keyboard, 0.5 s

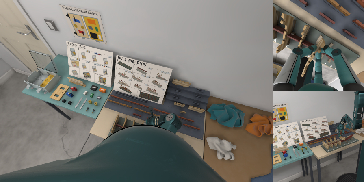R 95 815 223, -6 100 2, 94 6 -33, 2, tips 0 -13 153, 6 3 151, -6 4 151. Base. Camera 1716, 0 85 53, 100 0 0

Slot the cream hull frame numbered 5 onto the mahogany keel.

> d1 f9 w1 e1 x2 thumb -1 1 -1 index 1 0 0 middle -1 0 0
